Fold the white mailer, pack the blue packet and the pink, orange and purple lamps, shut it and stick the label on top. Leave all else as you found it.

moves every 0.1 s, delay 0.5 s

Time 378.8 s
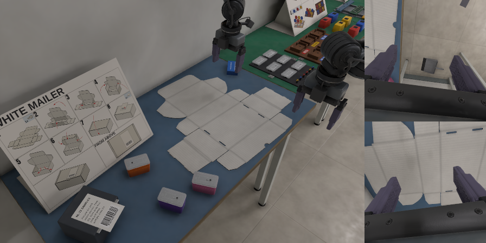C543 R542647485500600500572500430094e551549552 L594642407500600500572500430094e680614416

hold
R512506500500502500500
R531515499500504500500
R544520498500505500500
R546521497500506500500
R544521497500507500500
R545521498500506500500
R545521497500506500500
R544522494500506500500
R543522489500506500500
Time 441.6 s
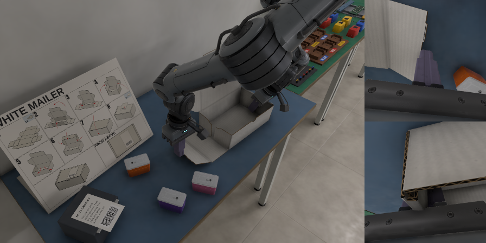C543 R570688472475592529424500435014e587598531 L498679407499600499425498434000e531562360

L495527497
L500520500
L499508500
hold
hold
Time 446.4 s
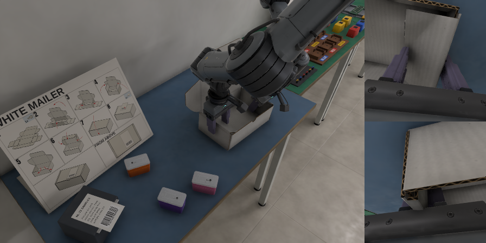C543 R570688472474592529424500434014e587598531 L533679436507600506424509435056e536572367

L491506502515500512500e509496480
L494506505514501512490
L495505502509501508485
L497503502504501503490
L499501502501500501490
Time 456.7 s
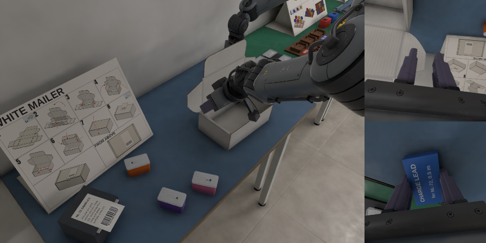C543 R559689546500600500401500517049e632587550 L520644422459579546424498435030e555547326

R500462500e505512461
R501478500e500510471
Re499504489
R500499501
hold
R500500500
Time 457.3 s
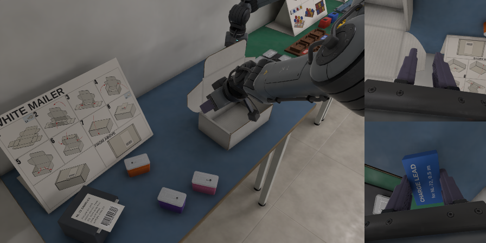C543 R559676545499600500401499517049e636587546 L520644423459579546424498435030e555547326

R502499498500499500500
R510489488500497500500e510501475
R519481477500495500500e519499454
R526486468500493500500e532486478
R529493466501491500500
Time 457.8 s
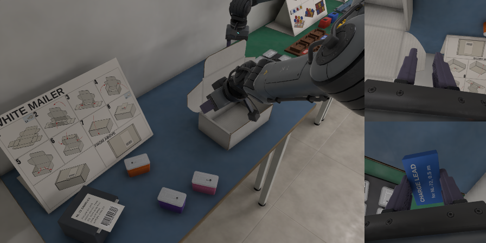C543 R559670545500600500401500517049e636590538 L520644422459579546424498435030e555547326

R531497466500490500500
R531499463499490500500
R530500461499490501500
R531500462500490501500e488471571
R531500463500491501500e472483563
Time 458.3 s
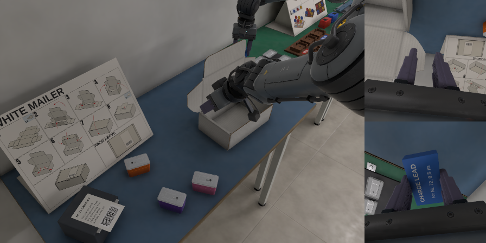C543 R567665536500600500400500510049e644587527 L520644422459579545424498435030e555547326

R530500464499491500500e470496540
R525501461499490500500e471511516
R518500457500489500500e469525498
R504500457501489500500e461535487
R488500458500488500500e452537483
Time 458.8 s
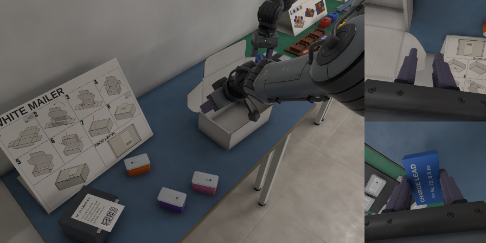C543 R584664515500600500400500490049e653569557 L520644422459579546424498435030e555547326

R474500461500489500500e457533480
R467499466500490499500e471526474
R465499467500490499500
R463500468500491500500
R462500469499491500500
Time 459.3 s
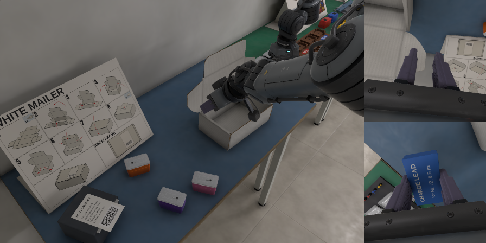C543 R595664493499600500404499471049e634577565 L520644422459579546424498435030e555547326

R462499470499491500500
R463499470500491500500
R462500470500491500500
R462500469500491500500
R465499470500491500500
